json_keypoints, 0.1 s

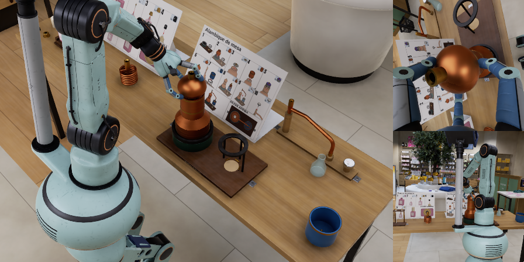R 344 -7 279, 39 -44 -81, -50 63 -59, 84, tips 0 -54 147, 42 24 146, -42 24 146. Base. Camera -460 -861 1307, 48 48 -73, 71 -71 0
{"arm": {"points": [297.7, 46.1, 376.1, 370.6, -40.1, 309.9, 318.1, 25.7, 248.5], "thumb": [0.0, -54.4, 146.6], "index": [41.6, 24.0, 146.4], "middle": [-41.5, 24.2, 146.5]}, "base": [0.0, 0.0, 0.000]}

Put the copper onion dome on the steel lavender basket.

{"arm": {"points": [297.6, 46.1, 371.1, 366.9, -35.3, 300.6, 321.8, 21.0, 247.9], "thumb": [0.0, -43.0, 146.0], "index": [22.9, 13.5, 142.4], "middle": [-23.2, 13.5, 143.3]}}
